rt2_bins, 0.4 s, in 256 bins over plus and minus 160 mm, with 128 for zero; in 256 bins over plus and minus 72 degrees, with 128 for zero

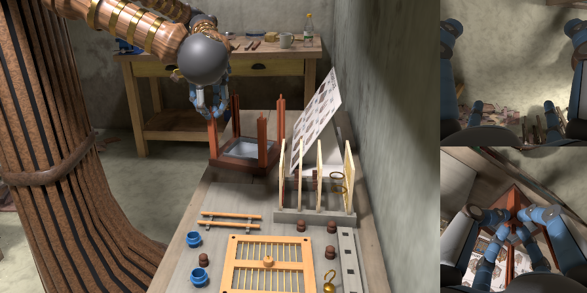R 434 90 208, 2 0 -100, 35 94 1, 22, tips 0 -22 178, 21 1 177, -1 21 178, -21 -1 178. L 366 939 105, 0 0 -100, 67 -74 0, 195, tips 0 110 179, 110 0 179, 0 -110 179, -110 0 179. Camera 584 -1123 673, -9 89 -44, 100 7 -7

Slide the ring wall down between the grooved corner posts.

0 147 116 167 128 128 125 213 128 126 129 131 128 130 129 131 128 124 129 128 128 128 128 128 128 128 0 128 128 128 128 128 128 128 128 128 128 128 128
